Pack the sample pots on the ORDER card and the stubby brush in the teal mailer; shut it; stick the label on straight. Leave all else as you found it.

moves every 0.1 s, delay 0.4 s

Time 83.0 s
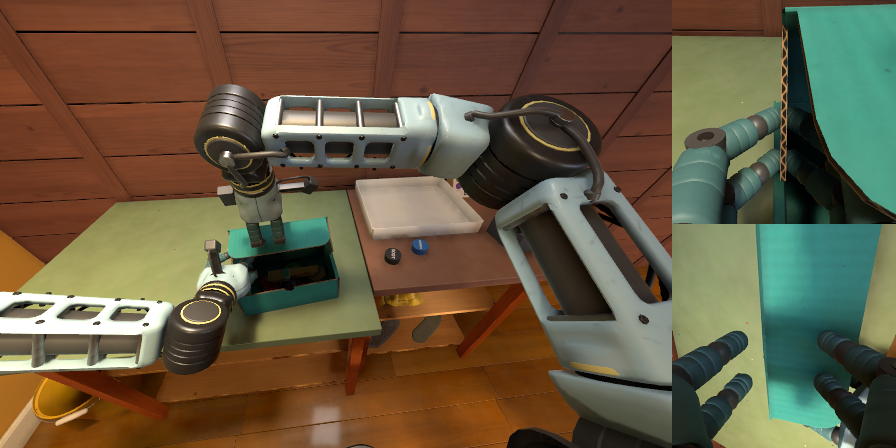C540 R469571331491592539520540411049t519467631i519532631m481532631r481467631e550525306 L446596330482541590598503518000t519506630i519494630m481493630r481506630e390541260 E487540

hold
hold
R501498499498500500500
R501495499496500499500m500502500
R501492498494500499500i500502500
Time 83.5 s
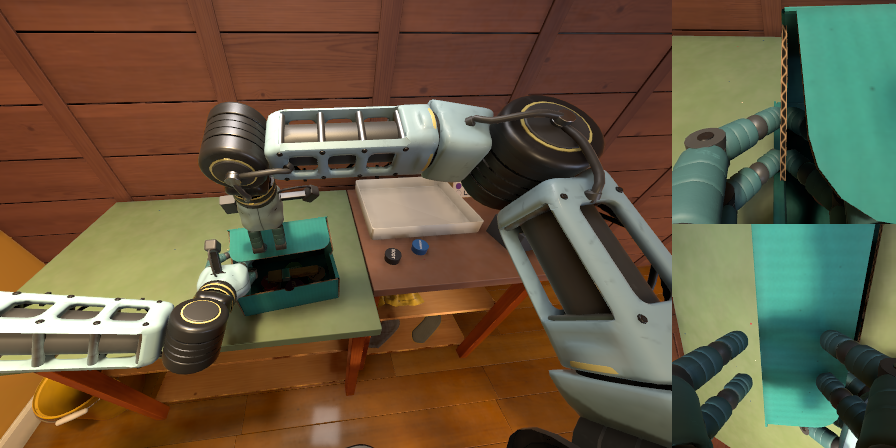C540 R469573331490590542520544412051t519467631i519534631m481534631r481467631e551525306 L446596330482541590598503518000t519506630i519494630m481493630r481506630e390541260 E487540

R501490498493500498500 Lt500481489i500529480m500526484r500476485
R502489498493500498500i500501500 Lt500493497i500511495m500509496r500491496
R501490498494500499500m500500501 Lt500501500i500499500m500499500r500501500
R501493499 Lt500503500i500497500m500497500r500503500
Ri500500501 Lt500505500i500495500m500496500r500505500
Ri500499500m500500499 Lt500509500i500491500m500492500r500509500
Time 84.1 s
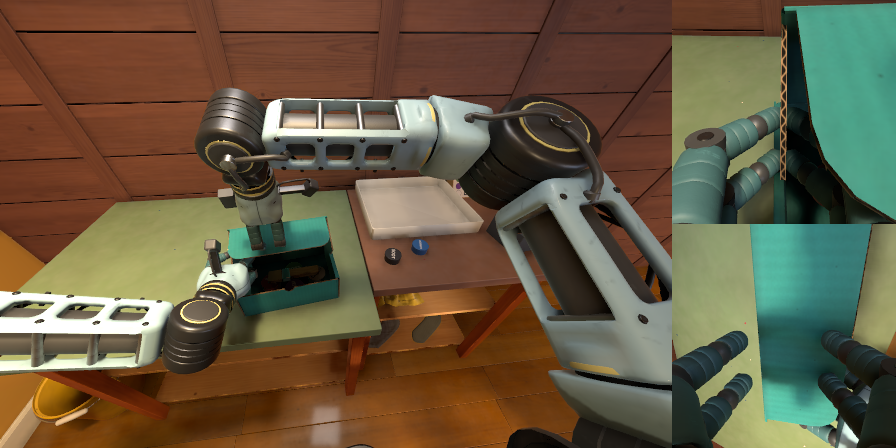C540 R469571330491593537521538410052t519467631i519534631m481535631r481467631e550525306 L446596330482541590598503518000t519506630i519493630m481493630r481506630e390541260 E487540

Ri500498500m500500499 L501499498t500506500i500494500m500494500r500507500
R501500499m500499500 L502497494497499499500t500515500i500485500m500484500r500516500
Rm500499500 L503494487494497498500t500520500i500480500m500480500r500520500
L504490479490495496500
Ri500499500 L506486472486493495500t500509500r500510500
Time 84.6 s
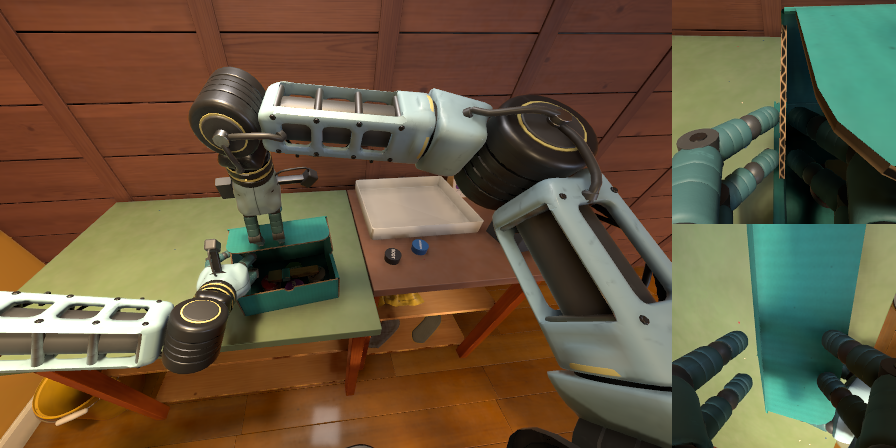C540 R469568330492595531521532408052t519467631i519534631m481534631r481467631e549525305 L446596330482541590598503518012t519514631i519486631m481486631r481513631e390541260 E487540

L507484467483492494500
Ri500499500 L505484465481491494500
Ri500499500 L495488469480493497500m500499500e495485486
L484494475479497501500
L472500482479501504500
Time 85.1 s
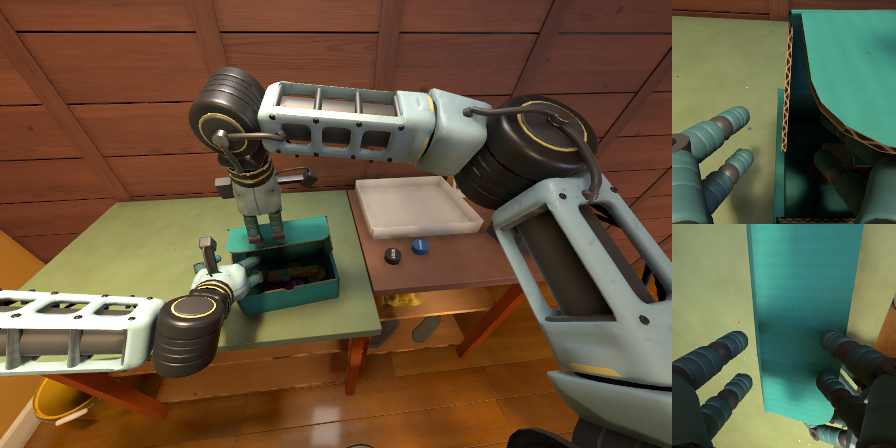C540 R469568330492595531521532408050t519467631i519533631m481533631r481467631e549525306 L447592322479553582597501524052t519534631i519466631m481466631r481533631e389537258 E487540

L465504488479503506500
L461508501480504505500
L461510517482504503500
L468510535486502499500
L475510549491501496500
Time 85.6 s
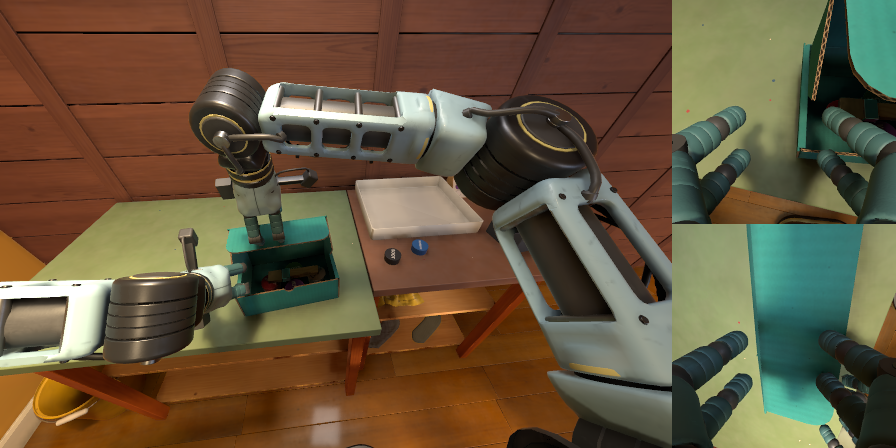C540 R469568330492595531521532408050t519467631i519533631m481533631r481467631e549525306 L441590311475575561595508529053t519535631i519465631m481465631r481534631e384534249 E487540

L481509557494500494500e511501522
Ri500501500 L483509561496499493500
L484509561496499493500
L484509561497499493500
L485510561497500493500
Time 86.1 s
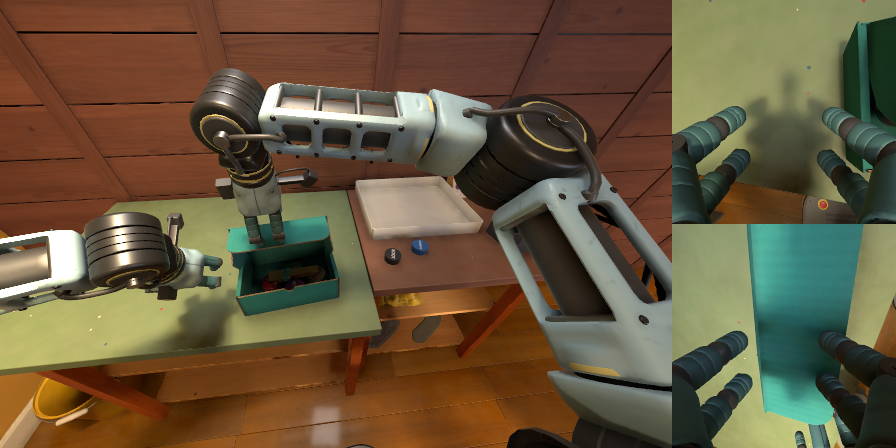C540 R469568330492595532521533408049t519467631i519532631m481533631r481467631e549525306 L427594320476586544596515522053t519535631i519465631m481465631r481534631e382537247 E487540

L489510561497500493500
L503512557497501491500
L520514550498501490500
Ri500501500 L539516535499502489500
L553516522499503489500
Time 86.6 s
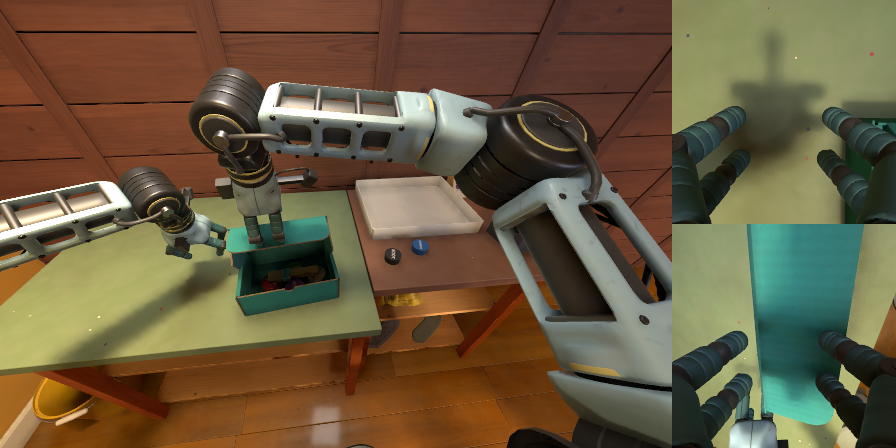C540 R469568330492595532521532408050t519467631i519532631m481533631r481467631e549525305 L420599346486592537597506522053t519535631i519465631m481465631r481534631e390540260 E487540

Ri500501500 L561515512500503489500
L563514508500503489500
L561514506500503490500
R501501498i500502500 L558513505500503490500
R502508494503500500500 L547511500500502492500
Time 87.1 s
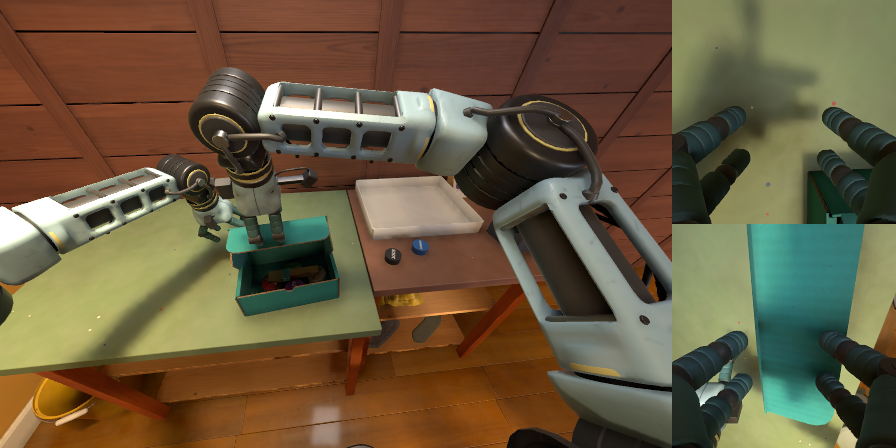C540 R469568330492595531521532408050t519467631i519533631m481533631r481467631e549525305 L429605366501595532598492520053t519535631i519465631m481465631r481534631e405547275 E487540

R503516489506500501500 L534509494500502494500
R504524485508500502500m500501500 L522506489500501497500
R505528482510500502500 L513504487e497498499
R504531485511500502500i500501501 L506503490
R503532489511500502500
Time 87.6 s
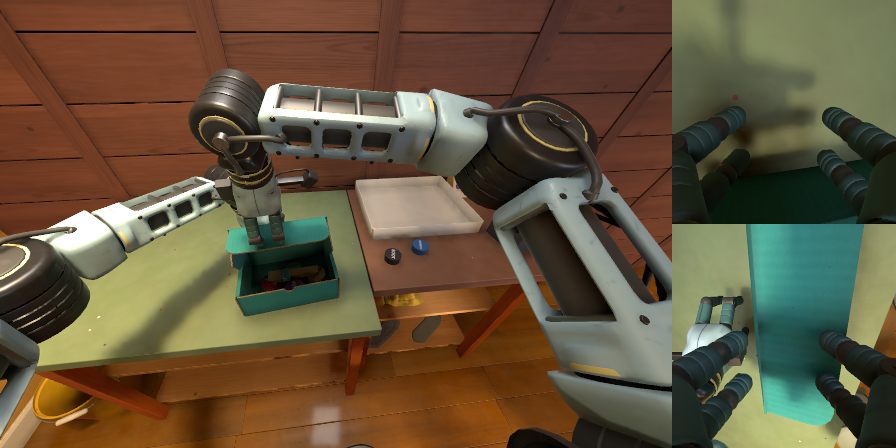C540 R469569329492594532521533408050t519467631i519533631m481533631r481467631e549525305 L454612369516594531596478516053t519535631i519465631m481465631r481534631e416552281 E487540

R500530498
R499527506502499501500 Lr500501500
R498521511496499499500i500499500
R498515511492500499500m500499500
R498512509491500498500i500498500
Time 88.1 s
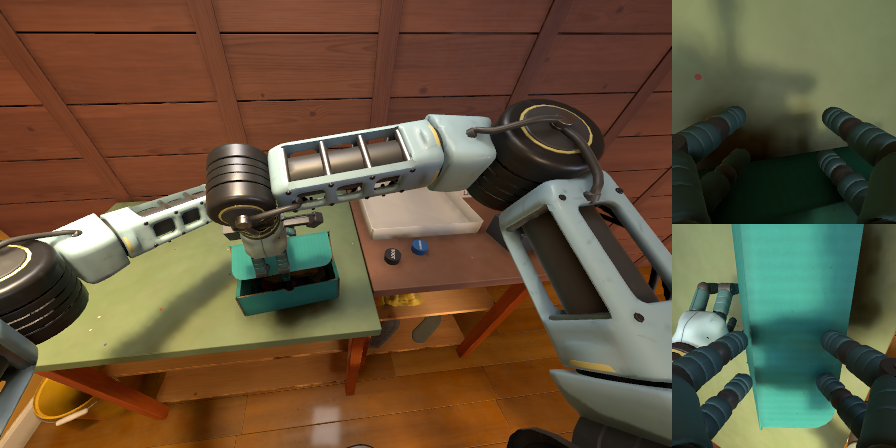C540 R470581324490588546520547414051t519467631i519534631m481534631r481467631e552526306 L460614365519593530596475515053t519535631i519465631m481465631r481534631e415552281 E487540

R499512507i500497500m500498500r500501500
R499513504499500500500t500503500i500494499m500494500r500505500
R500512502503500501500t500506500i500490499m500490499r500510499 Lm500499500
R500508500504500501500r500509499
R500505501t500504499r500506499
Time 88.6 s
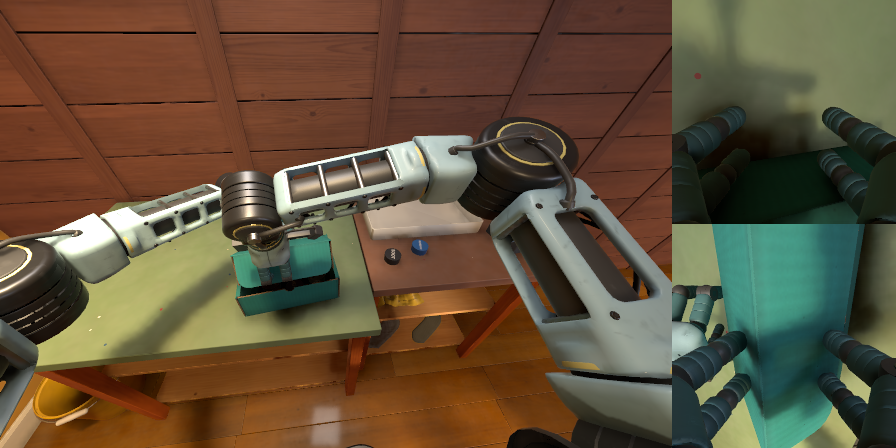C540 R469590327490590541520543412053t519466631i519536632m481535631r481466631e551531308 L460614365519593530596475515053t519535631i519465631m481465631r481535631e415552281 E487540

R500503501
hold
Rt500500501i500495499m500495499r500501500
R501502500t500498501i500498499m500497500r500499501
R501505498502500500500t500498501i500499500m500499500r500498501 Lr500501501
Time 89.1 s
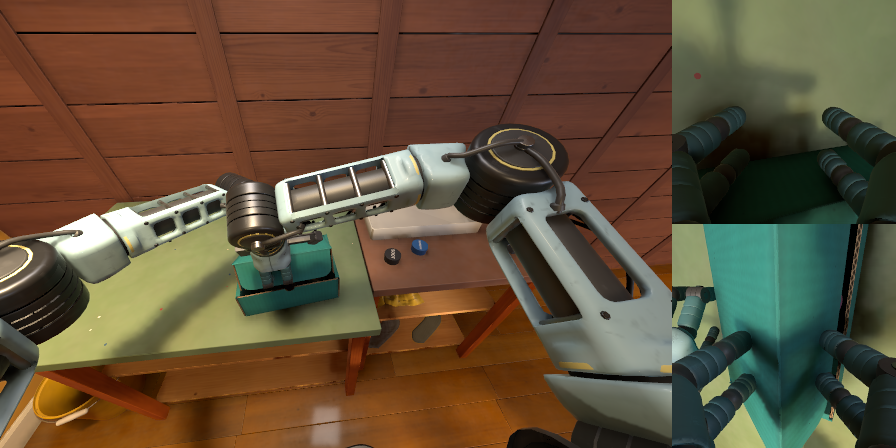C540 R469593328490590543520544413046t519471631i519533632m481533631r481471630e550532309 L460614365519593530596475515053t519535631i519465631m481465631r481535631e415552281 E487540

R501509496505500501500
R502513494506500501500t500498500i500500499m500499499r500498500
R502513493i500499499 Lm500501500r500501500
R502511494498500500500
R501508495491500498500i500499500m500499500
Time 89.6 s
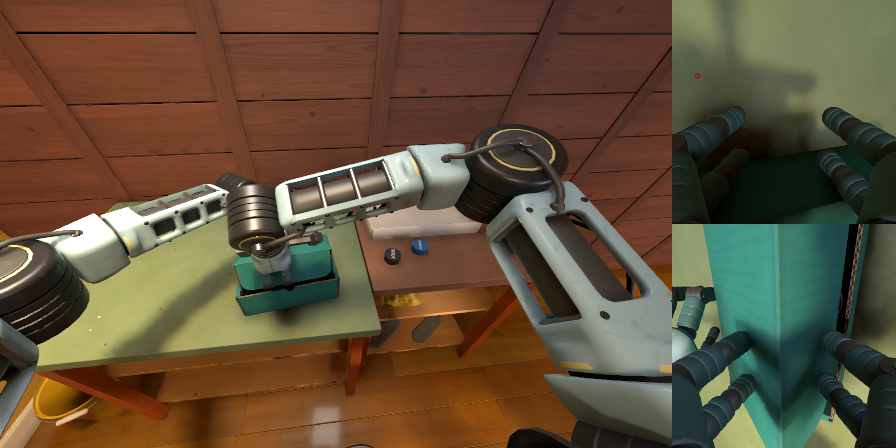C540 R469594328490589544520545413047t519470631i519533631m481533631r481470630e550532309 L460614365519593530596475515053t519535631i519465631m481464631r481535631e415552281 E487540

R501505497487500497500
R501503498486500497500i500501500
R501502499485500497500 Lr500500499
R500502499485500497500r500499500
R500502500485500497500
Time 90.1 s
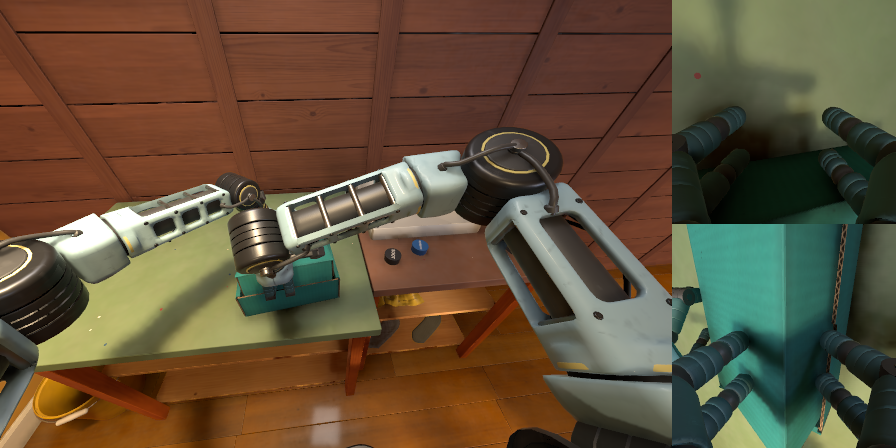C540 R470599325489588546520547414050t519468631i519533631m481533630r481468630e550534309 L460614365519593530596475515053t519535631i519465631m481465631r481536632e415552281 E487540

R500503500486500497500
R500504500486500497500i500499500m500499500r500500501
R501504500486500496500
R500505500485500497500
R500506501486500497500
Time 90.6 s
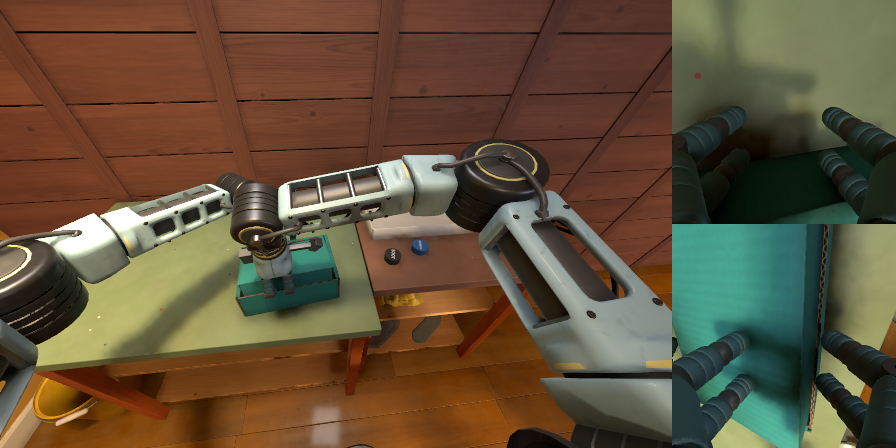C540 R470600324494596526522526406050t519468631i519534631m481533631r481468630e549537310 L460614365519593530596475515053t519535631i519465631m481465631r481535631e415552281 E487540

R500508500488500498500t500499500m500501500r500498500 Lr500500501
R501508500492500498500
R501506500495500499500
Rr500498500
Rt500500501
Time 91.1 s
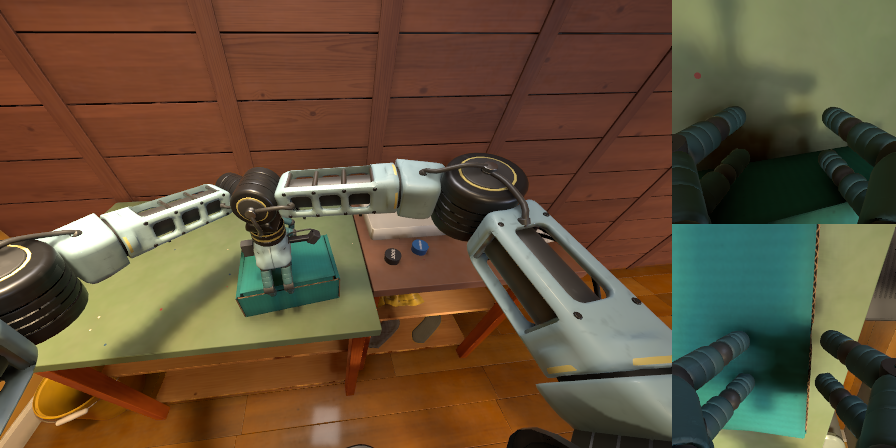C540 R470602324499600504523505403050t519468631i519534631m481532631r481469631e546542311 L460614365519593530596475515053t519535631i519465631m481465631r481535631e415552281 E487540

Rr500497501
Lr500499499
R501500499t500506500i500494500m500494500r500506500 L500498499t500494500i500506500m500506500r500494499
R502492499t500512500i500488500m500488500r500512500 L499490502t500488500i500512500m500512500r500488500
R505481500t500512500i500488500m500488500r500512500 L497480505t500488500i500512500m500512500r500488500
R514467501501500500500t500511500i500488500m500488500r500512500 L495465503t500488500i500512500m500512500r500488500
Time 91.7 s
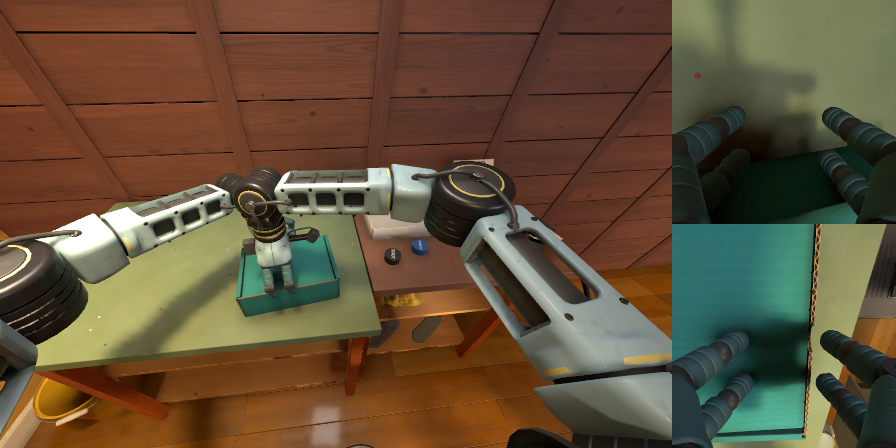C540 R470604324500600497523497403050t519467631i519534631m481533631r481467631e545544311 L460614365519593530596475515053t519535631i519465631m481465631r481535631e415552281 E487540

R525460501503500501500t500505500i500496500m500496500r500505500e525477498 L492454497500500499500t500489500i500512500m500512500r500488500
R541468502506500501500t500503500i500496500m500496500r500505500e542479498 L488452484499501494500t500494498i500510497m500510497r500490497
R554481503508500502500t500506498i500492498m500492498r500509497 L484459471497501489500t500496500i500504500m500504500r500496500
R562493504510500502500t500514494i500479492m500479492r500522491 L482473461495502484500t500494498i500509497m500509497r500491497
R565499504510500502500t500503499i500496499m500496499r500505499 L482485456494502481500t500485494i500521490m500522490r500479490
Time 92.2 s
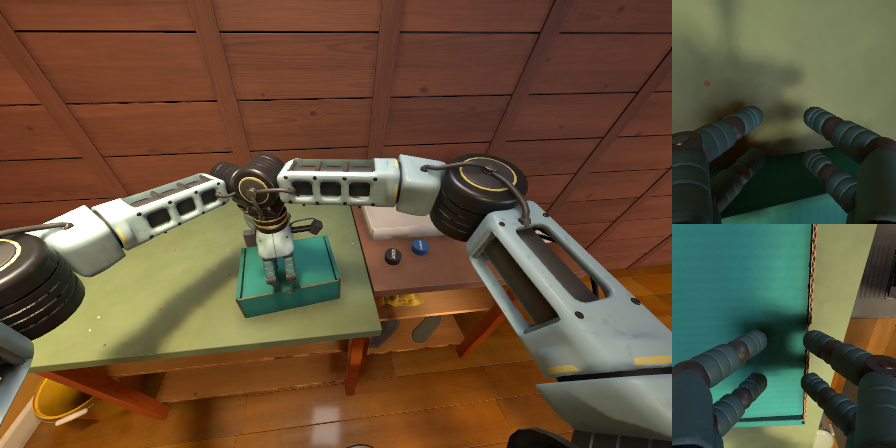C540 R473597325500600497523497403022t519482631i519520631m481520631r481480631e547542310 L459606366519593530596475515025t519520631i519479631m481479631r481521631e415550280 E487540

R566501504510500501500t500494502i500505502m500506502r500493502 L483493454494503479500t500497499i500505499m500505499r500495499
R566502504510500501500r500490504 L483496454494503479500t500493497i500511495m500512495r500489495
R567503504511500502500 L484497455493503479500t500507503i500491504m500492504r500507504
R567503504511500502500i500503501 L485497458494503481500
R567503503511500502500 L488497466495502484500r500507503
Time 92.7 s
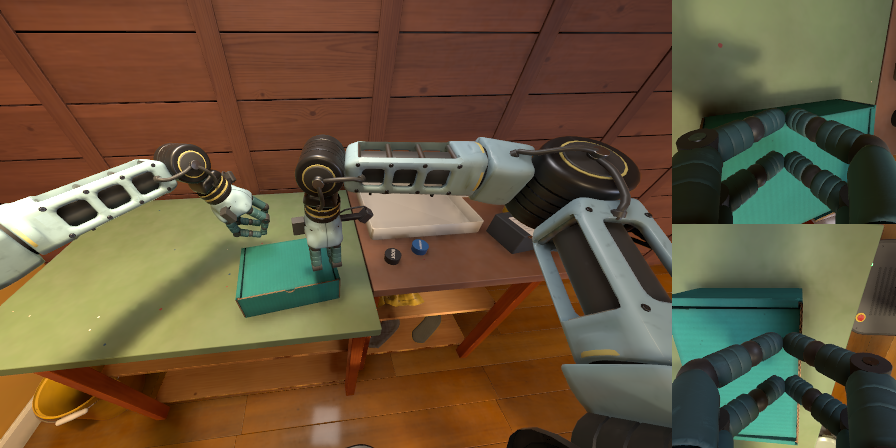C540 R497590327496599511523511403002t519490628i519508628m481509628r481492628e571536309 L452592353538589525589458515000t519507628i519495626m481494627r481506627e400546271 E487540

R566503504511500501500 L491498475496502488500t500502501i500496502e487507481
R566503504511500501500 L495499486
R566504504510500502500 L498500493
R566504504510500502500
R566503504511500502500
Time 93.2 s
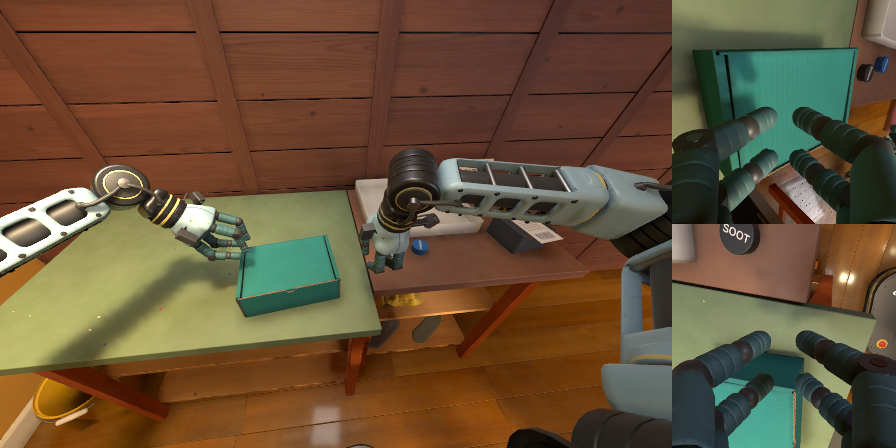C540 R525591330492596527522528407017t519483631i519516631m481516631r481484631e600541296 L446590335562577517575436516011t519514631i519487630m481487631r481513631e385553256 E487540

R566503504511501501500
R566503503511501501500e516529431
R566503503511501501500
R565502504511500502500
R565503504511500502500
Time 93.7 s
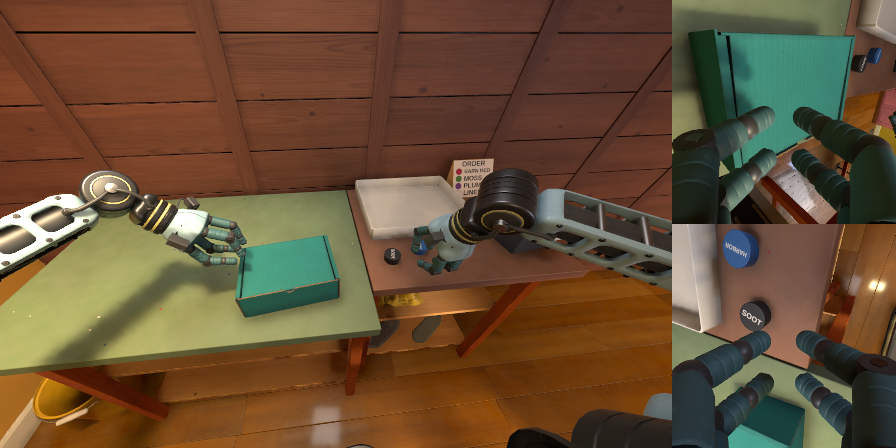C540 R553593333488590542521544412017t519483631i519516631m481516631r481484631e621553269 L445590333565574515573433517012t519514631i519486631m481487631r481514631e383554253 E487540

R565503504511500502500e493520451
R565503504511501502500e491520458
R565502504511501502500e490518467
R565503504511501502500e491514474
R565502504511500502500e492514482
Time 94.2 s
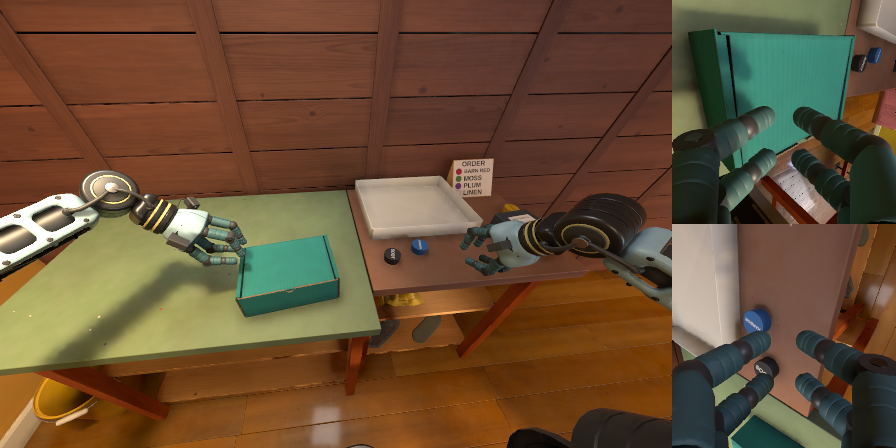C540 R582594335485582556519558421017t519483631i519516631m481516631r481484631e625564240 L445590333565574515573433517012t519514631i519486631m481486631r481514631e383554253 E487540

R564503504511500502500e493514489
R564503504512500502500e494515495
R564503504512501502500e496513501
R564503504511501501500e498513508
R564502504511501501500e500512515
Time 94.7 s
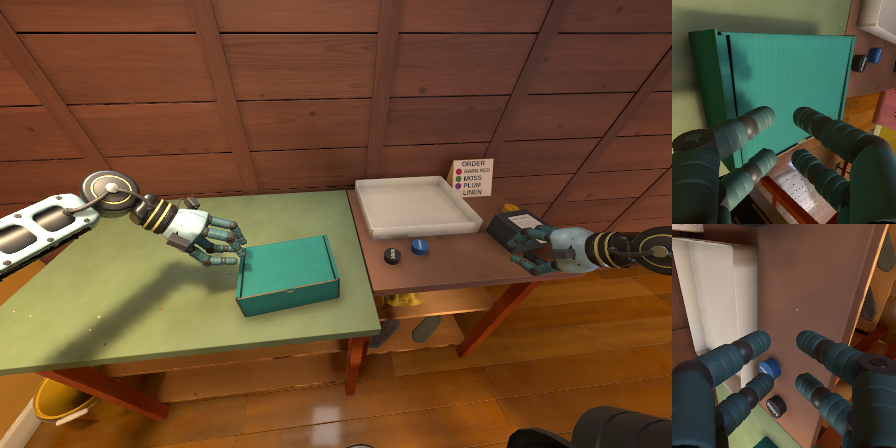C540 R611595338482571568516571431017t519483631i519516631m481516631r481484631e621571226 L445590333565574515573433517012t519514631i519486631m481486631r481514631e383554253 E487540

R563503505511500502500e502510521
R554508510510500502500e504507526
R541513515508501501500e504505528
R523516518
R509515517
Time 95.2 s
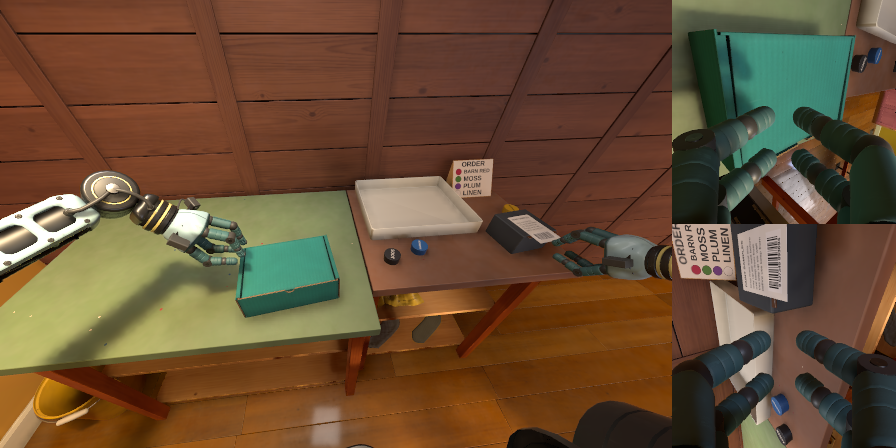C540 R639597340480557579513582444017t519483631i519516631m481516631r481484631e619578227 L445590333565575515573433517012t519514631i519486631m481486631r481514631e383554253 E487540

R501509511 L499500499
hold
R498500501
hold
hold
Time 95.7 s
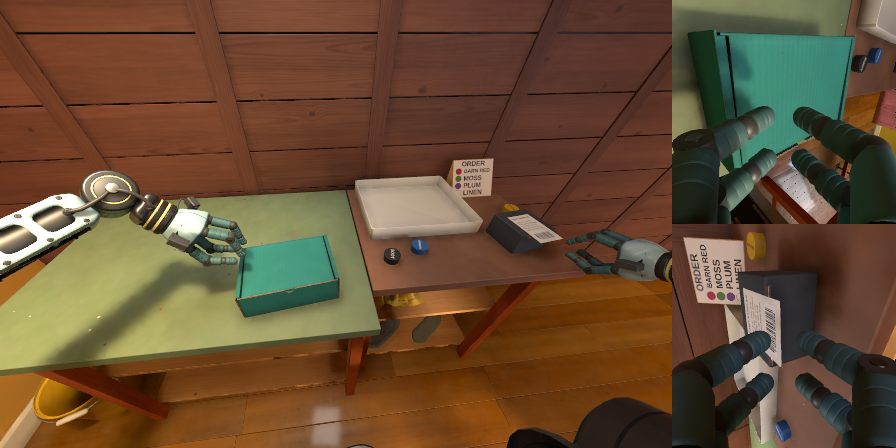C540 R653603347479550584511587451017t519483631i519516631m481516631r481484631e620580237 L445590333565575515573433517012t519514631i519486631m481486631r481514631e382554253 E487540

hold
hold
hold
R498498499 L498500499
hold
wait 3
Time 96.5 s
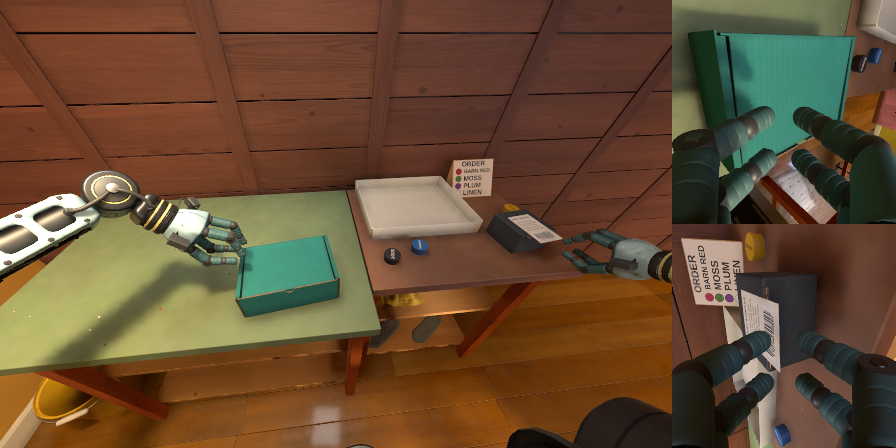C540 R653603348480550584512586451017t519483631i519516631m481516631r481484631e621580238 L445590333565575515573433517012t519514631i519486631m481486631r481514631e383554253 E487540

R498502506
R496505514
R494508522
R493509524t500504500i500496500m500496500r500505500
R493507523
R495504518t500504500i500496500r500505500
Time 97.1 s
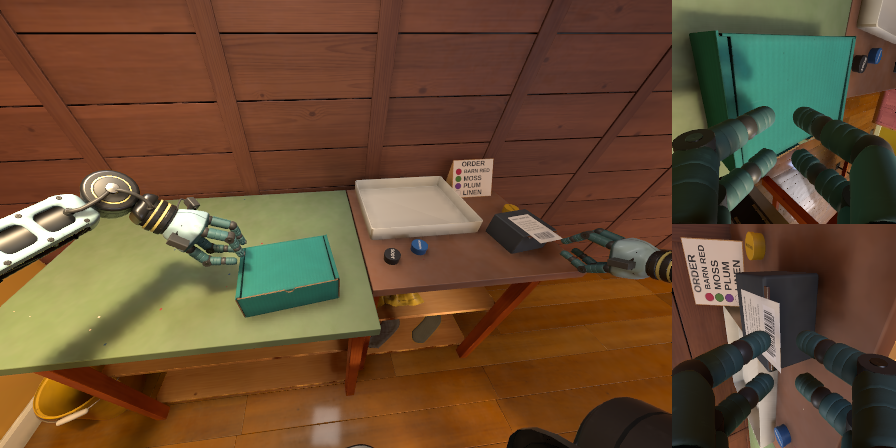C540 R652604349480550584511587451017t519483631i519516631m481516631r481484631e621580239 L445590333565575515573433517012t519514631i519486631m481486631r481514631e383554253 E487540

R497502510t500504500i500496500m500496500r500505500 L499499498
Rt500504500i500496500m500496500r500505500
Rt500504500i500496500m500496500r500505500
Rt500504500i500496500m500496500r500505500
Rt500504500i500496500m500501500r500501500
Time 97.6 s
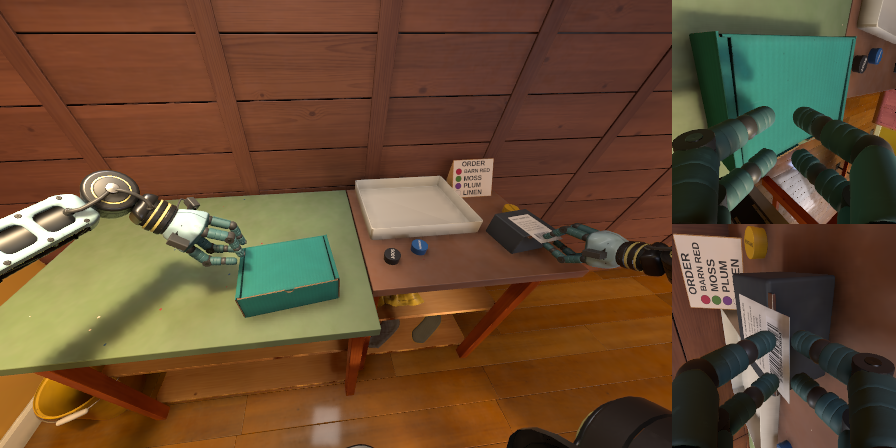C540 R650607359480550584512587451008t519488631i519512631m481512631r481489631e622577247 L445590333565575515573433517012t519514631i519486631m481486631r481514631e382554253 E487540

Rt500501500i500499500m500499500r500503499
Ri500499499m500498499
R499498499
R499492499i500498499e499502500
R499483499
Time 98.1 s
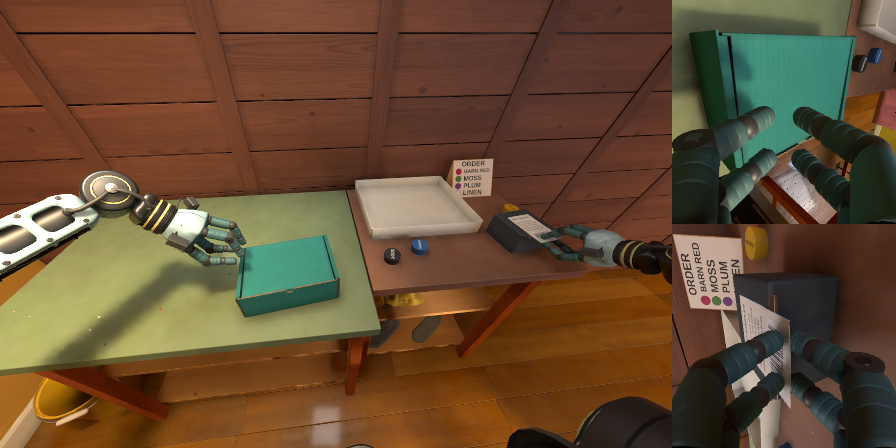C540 R650607360480550584511587451000t519493631i519509631m481510631r481493632e622577247 L445590333565575515573433517012t519514631i519486631m481486631r481514631e382554253 E487540

R499472497m500499500
R498463495
R491458491501497500500
R479458490500494500500
R461468490500489499500e500501492
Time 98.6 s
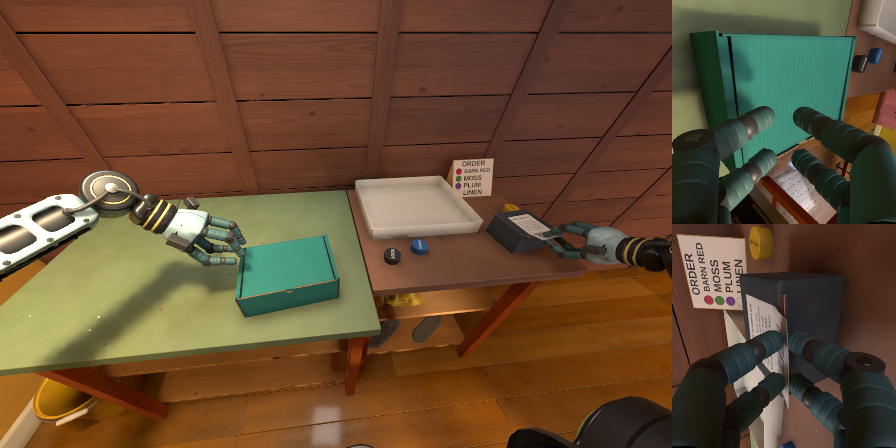C540 R650604360480550584511586451000t519492631i519508631m481509631r481494631e622577247 L445590333565575515573433517012t519514631i519486631m481486631r481514631e382554253 E487540

R446481492500485499500e498506492
R437490492500482499500e498507493
R433494493500481500500e499503495
R432495492499481500500e499502498
R432495492499481500500e500500502
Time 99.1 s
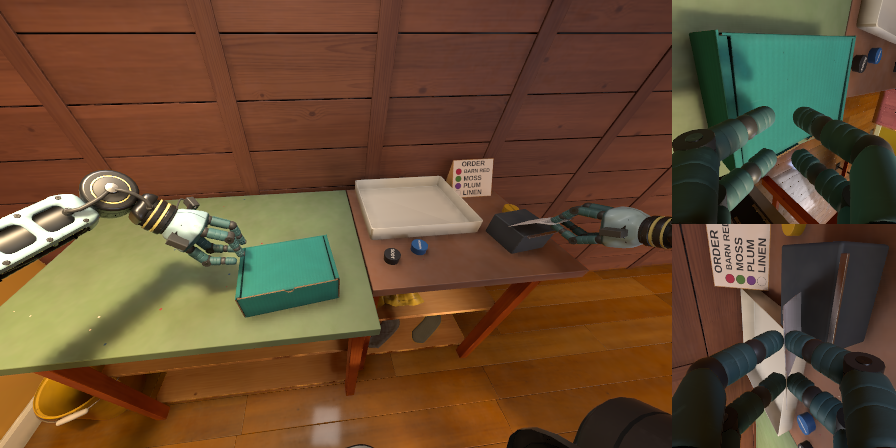C540 R641588357473551582516586452000t519492631i519508631m481509631r481494631e623574244 L445590333565575515573433517012t519514631i519486631m481486631r481514631e382554253 E487540

R432495493500480499500e500500504
R432495493500480499500e501498507
R431495493500480500500e502495510
R432495493499481500500e503491512
R432495493499481500500e503489516
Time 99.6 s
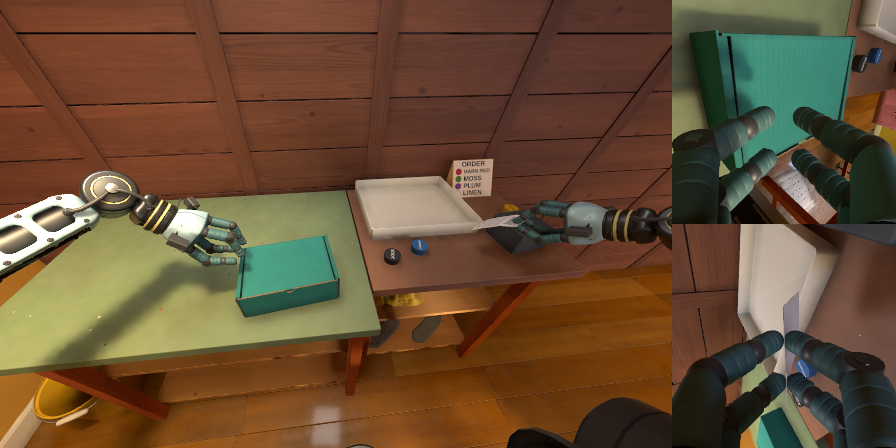C540 R609586354451552570531586458000t519492631i519508631m481509631r481494631e622576242 L445590333565575515573433517012t519514631i519486631m481486631r481514631e383554253 E487540

R432495493499481499500e503487520
R431495493500481499500
R431495493500481500500
R432495493500481500500e502467530
R432495493499481500500
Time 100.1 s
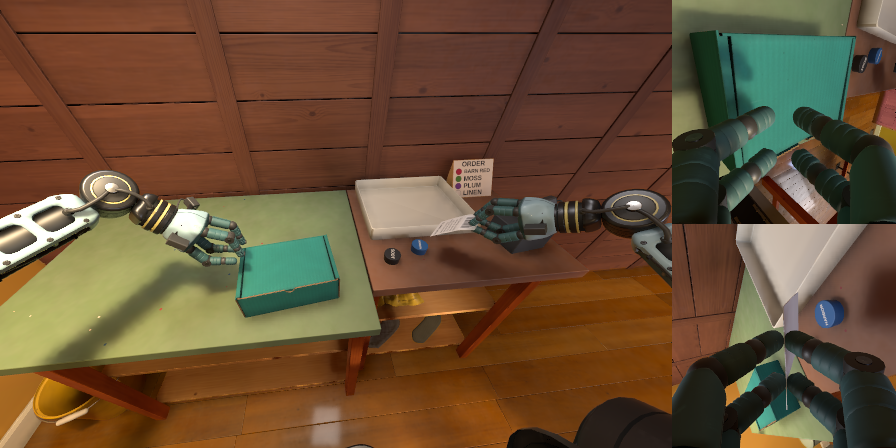C540 R580584351435553554543585468000t519492631i519508631m481509631r481494631e623572247 L445590333565575515573433517012t519514631i519486631m481486631r481514631e383554253 E487540

R431495493499481500500
R432495493500481500500
R432495493500481500500
R432495493500482500500
R432495493500482499500
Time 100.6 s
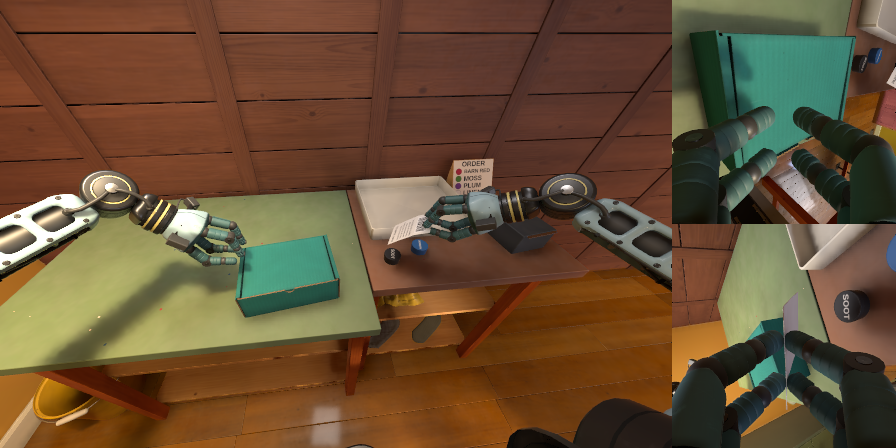C540 R553582348424555535551584479000t519492631i519508631m481509631r481494631e624563257 L445590333565575515573433517012t519514631i519486631m481486631r481514631e383554253 E487540

R432495493500482499500
R431495494500482500500
R431495494499482500500
R431495494499482500500
R432495493500482500500
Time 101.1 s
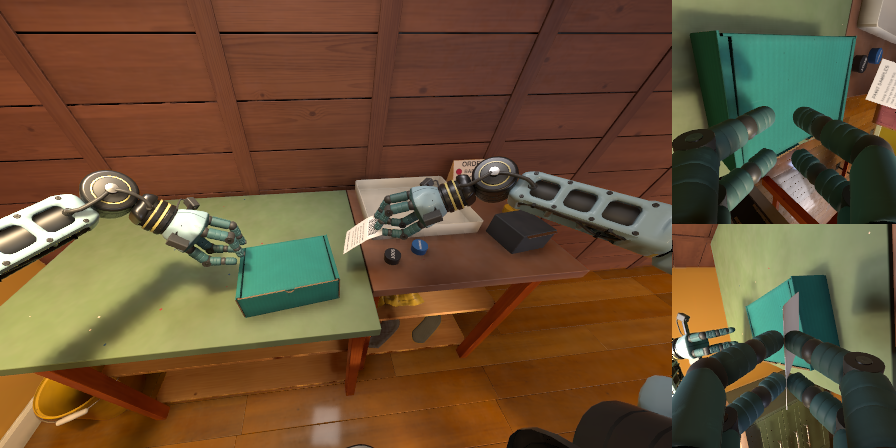C540 R520580345418556510556583495000t519492631i519508631m481509631r481494631e615545280 L445590333565575515573433517012t519514631i519486631m481486631r481514631e383554253 E487540

R434500493500484500500
R439505492500488500500
R452510492500493500500e460501522
R467511494501497501500e473500513
R483508496e485501507
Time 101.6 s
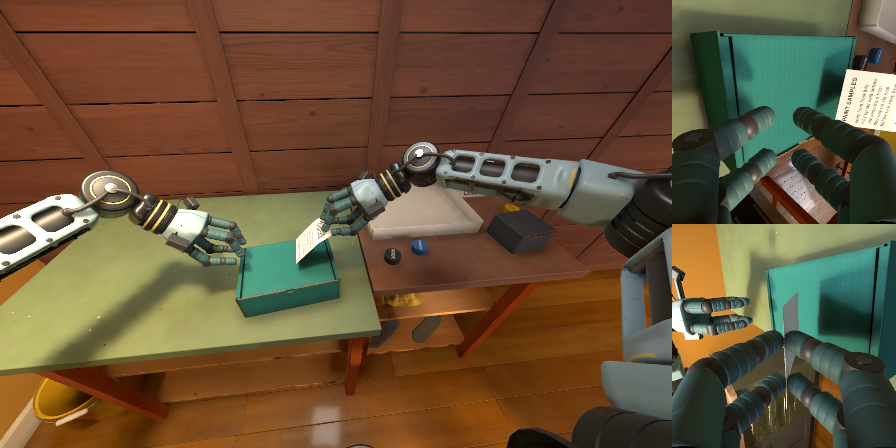C540 R494578342419557488557582508000t519492631i519508631m481509631r481494631e599540297 L445590333565575515573433517012t519514631i519486631m481486631r481514631e383554253 E487540

hold
hold
hold
hold
R501500499
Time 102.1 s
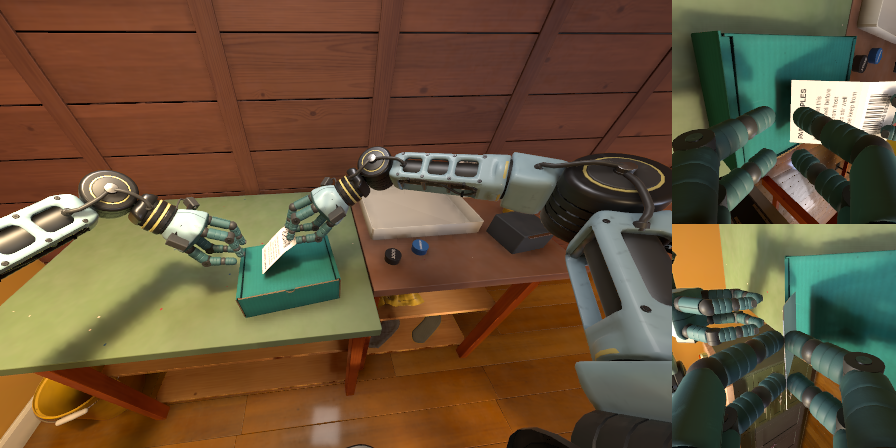C540 R477582339420557481556582513000t519492631i519508631m481509631r481494631e583539306 L445590333565574515573433517012t519514631i519486631m481486631r481514631e383554252 E487540

R501501499t500502499i500497499m500496499r500504498 L502500499
R500507499500501500500t500510495i500485493m500484493r500516492 L507501500
R500515500500502499500t500518489i500474483m500473483r500527482 L514503501
R502519500501502497500t500522486i500468476m500466476r500534474 L520505503
R504520500502502493500m500467476 L524507504
R506520500502501489500 L527509504
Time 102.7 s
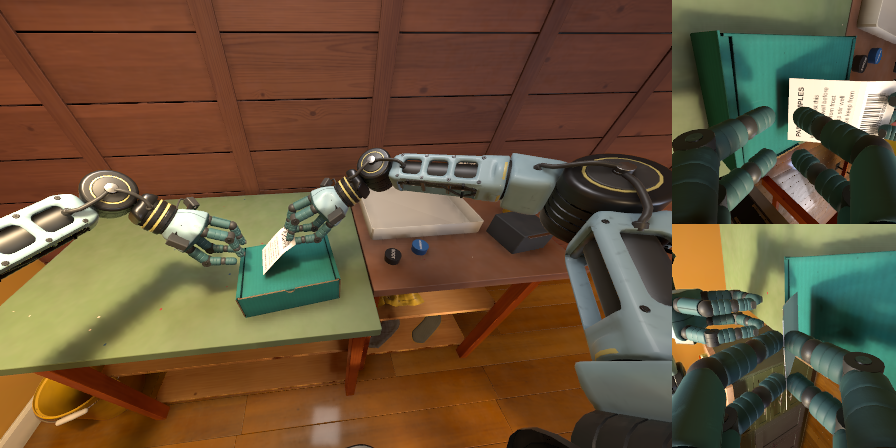C540 R477583339420557481556582513000t519493631i519507630m481508631r481495631e583540306 L445590333565574515573433517012t519514631i519486631m481486631r481514631e383554253 E487540

R507519500503500485500 L528511504
R507518500504500483500 L524513503
R505516500504500482500 L518515502
R504515500504500482500 L512515501
R502513499504500483500 L508514500
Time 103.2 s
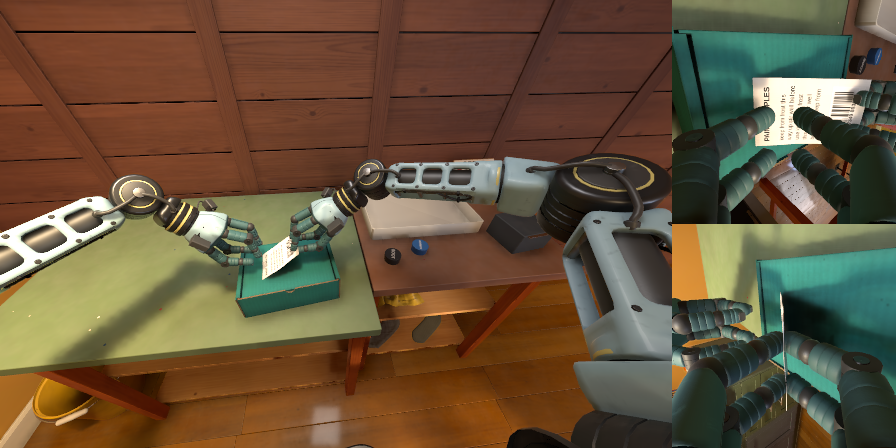C540 R478592340427566484565575514000t519495629i519505629m481507630r481497630e581539307 L456594335565575515573433517012t519514631i519486631m481486631r481514631e386555258 E487540

R502510500503500485500 L504512500
R502507500503500489500t500516491i500475484m500474483r500526482 L503510500
R501504499502500491500t500505497i500491495m500491495r500510495e484489499 L502509499
R501502499502500492500t500499500i500501500m500501500r500499500 L501508499
R500501498502501491500t500497500i500503500m500503500r500497500
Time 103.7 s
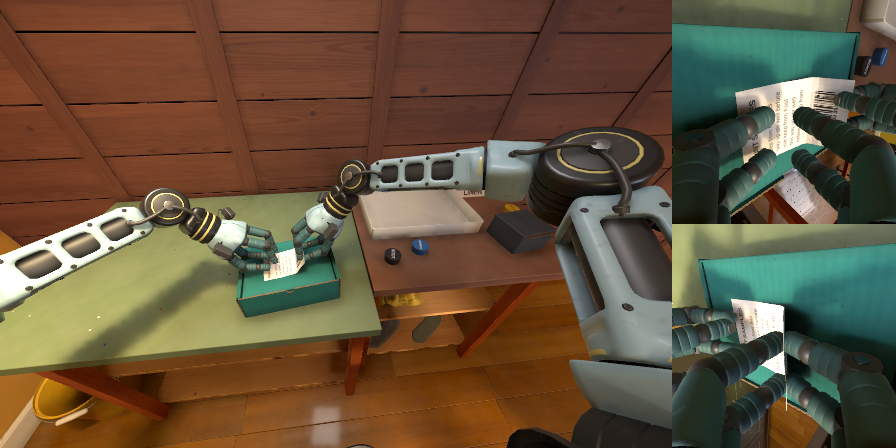C540 R480599340444582488580557517000t519495629i519505629m481507630r481497630e574533307 L461600336565574515573433517012t519514631i519486631m481486631r481514631e388557260 E487540

R499501499502500489500t500495500i500505500m500504500r500495500 Li500497501
R498500499503500487500t500487501i500513501m500512500r500484500 Lm500497501
R499500499503500486500i500516501 Li500494502m500495501
R499499499503500487500i500515501m500507500r500490500e479496499 Li500493502
R500499499503500487500i500511500 L501502499i500492503m500493502
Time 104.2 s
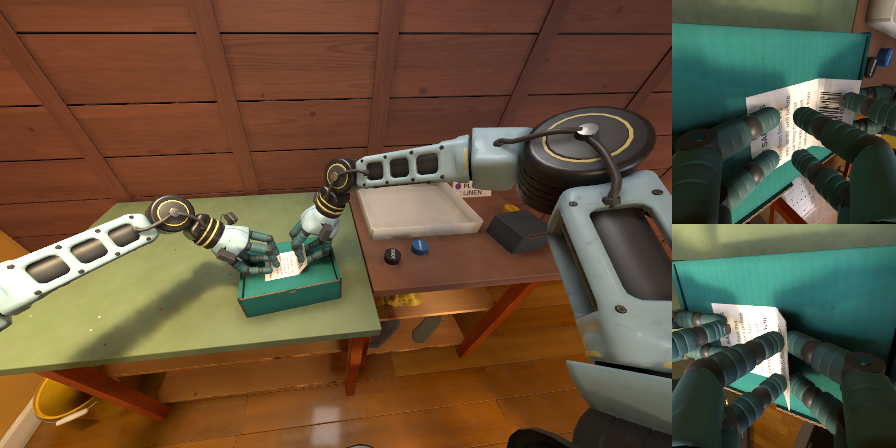C540 R481601341458590491589543518000t519491629i519508629m481510630r481494630e566527307 L462603336565574515573433516008t519514631i519490630m481489630r481514631e389559261 E487540

R500498499503500488500i500509500 Li500491503
R501498499503501490500t500493501i500514500m500507501r500493501 Li500489504m500492503
R505499500502501493500i500515500m500507500 Lm500491503
R509499501501500495500i500503500m500509500 Li500488504m500490503
R514498502t500498500i500496501m500509500r500497500 Li500487504m500490503
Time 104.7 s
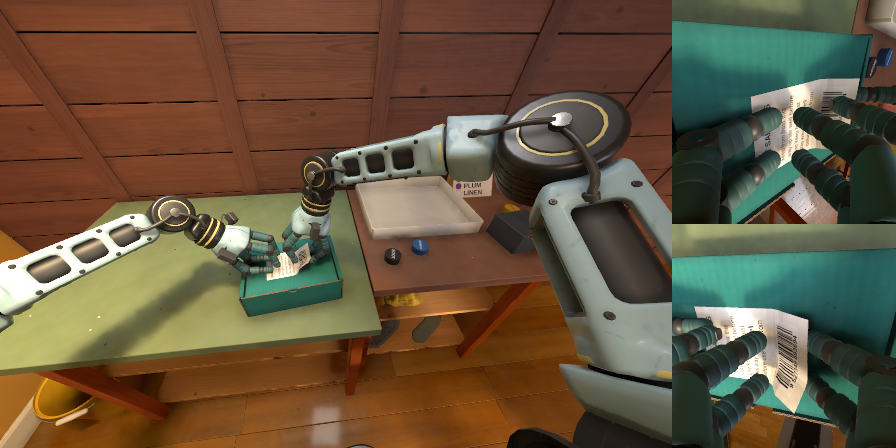C540 R481601341475597495595525520025t519480631i519521630m481521631r481480630e558524306 L462603336565574515572433516007t519514631i519491629m481490629r481514631e389559261 E487540

R515498502m500508500e511503502 Li500486504m500489503
R512498501m500508500e511505503 Li500486504
Ri500498500m500501500e506504502 Li500485504m500489503
Rm500498500 Li500485504
R500500500m500497500 Li500485504m500489503
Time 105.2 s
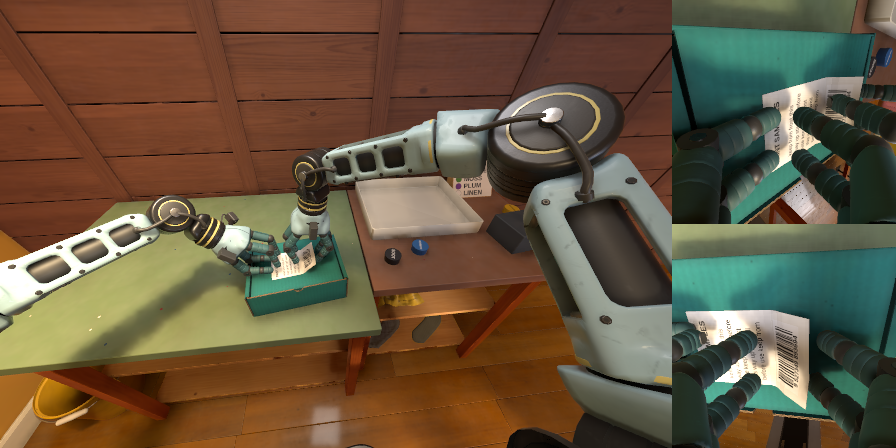C540 R483601341484599497597516520041t519473631i519530631m481526631r481473631e554522305 L462603336565574516572433516008t519514631i519490630m481489630r481514631e389559261 E487540

Li500484504
Rm500498500 Lm500488504
Li500483504
R501500500
Li500483504
R501501501 Li500483504m500488503
